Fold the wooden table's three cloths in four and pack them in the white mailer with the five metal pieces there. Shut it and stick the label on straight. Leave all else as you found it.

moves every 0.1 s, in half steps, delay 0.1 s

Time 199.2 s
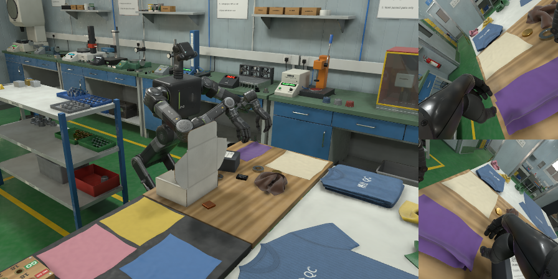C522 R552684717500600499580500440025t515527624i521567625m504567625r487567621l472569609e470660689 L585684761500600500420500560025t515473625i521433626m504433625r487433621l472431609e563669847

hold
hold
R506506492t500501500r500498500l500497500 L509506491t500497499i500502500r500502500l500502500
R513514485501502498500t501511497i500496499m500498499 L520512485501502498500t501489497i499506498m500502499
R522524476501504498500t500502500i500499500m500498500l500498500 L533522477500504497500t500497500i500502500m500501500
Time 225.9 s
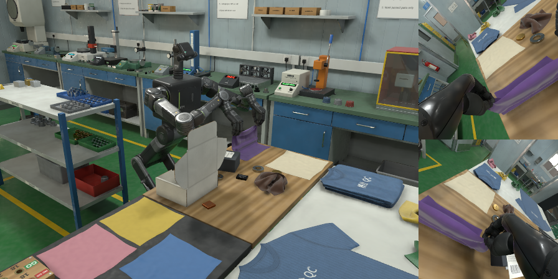C522 R541676724500600500576500435000t516549620i523556625m503555625r487550622l472551609e470649684 L577676766500600500423500564000t512457624i521452625m501449625r487453622l472451609e563667850

R473504518e499474492 L475504519
R478502514e499480494 L478502514
Re500490497 L487502508
hold
hold
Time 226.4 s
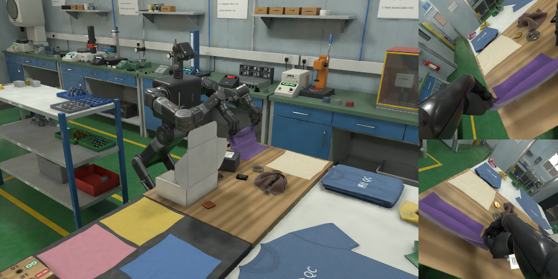C522 R537677728500600500576500435000t516549620i523556626m503555625r487550622l472551609e470644682 L572677770500600500423500564000t512457624i521452625m501449625r487453622l472451609e562667854

hold
R497498500
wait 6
R494506501 L495504504
R493514503 L491512506
R492522504500498500500 L489522509
